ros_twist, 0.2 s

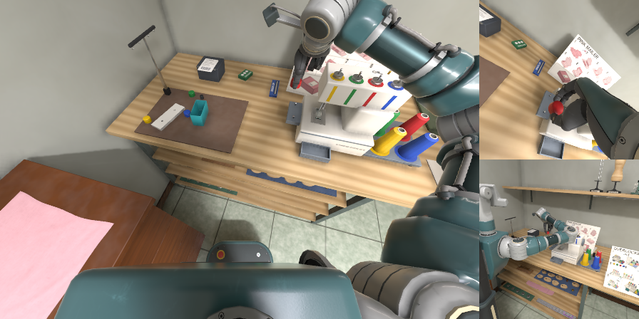R 575 -175 250, 1 0 -100, 93 -36 1, 24, tips 14 27 124, 24 66 125, 6 66 125, -11 43 56, -22 42 51. Base. Head 0 59. Camera 122 -4 540, 52 0 -86, 0 -100 0

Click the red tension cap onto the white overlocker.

twist: {linear: {x: -0.011, y: -0.207, z: 0.120}, angular: {x: 0.00, y: 0.00, z: 0.00}}
gripper: {position: 0.009}
thumb: {thumb_x: 0.000, thumb_y: 0.000, thumb_z: 0.000}
index: {index_x: 0.000, index_y: 0.000, index_z: 0.000}
middle: {middle_x: 0.000, middle_y: 0.000, middle_z: 0.000}
ring: {ring_x: 0.000, ring_y: 0.000, ring_z: 0.000}
little: {little_x: 0.000, little_y: 0.000, little_z: 0.000}
cmd_vel: {linear: {x: 0.000, y: 0.000}, angular: {z: 0.00}}
head: {pan: 0.00, tilt: 0.00}
